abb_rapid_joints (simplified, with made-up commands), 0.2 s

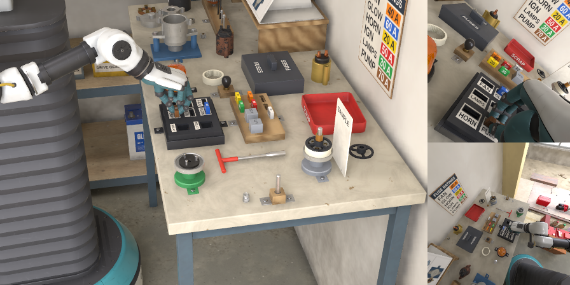R joints -19 27 126 12 -62 20, 374 -309 54, 11 1 -99, 99 -4 11, 2, tips 15 40 123, 24 57 126, 6 57 126, -10 43 56, -22 42 51. Torso joints 425. Base. Camera 144 -1679 895, 19 80 -56, 97 -24 -1
MoveAbsJ [-19.0,26.7,126.3,12.5,-62.1,19.9], v10, fine, tool0;
g_MoveTo 2.2;
Set_thumb [15.3,39.9,123.5];
Set_index [23.6,57.3,125.7];
Set_middle [5.9,56.9,125.6];
Set_ring [-10.0,42.8,55.6];
Set_little [-21.8,41.5,51.3];
Set_torso [424.9];
Set_base [0.0,0.0,0.0];

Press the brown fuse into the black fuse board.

MoveAbsJ [-19.0,26.7,126.2,12.4,-62.0,19.9], v10, fine, tool0;
g_MoveTo 3.4;
Set_thumb [15.3,37.9,123.5];
Set_index [23.6,59.3,125.7];
Set_middle [6.9,58.9,125.6];
Set_ring [-10.1,43.0,55.2];
Set_little [-21.2,41.0,51.7];
Set_base [-0.1,0.0,0.0];
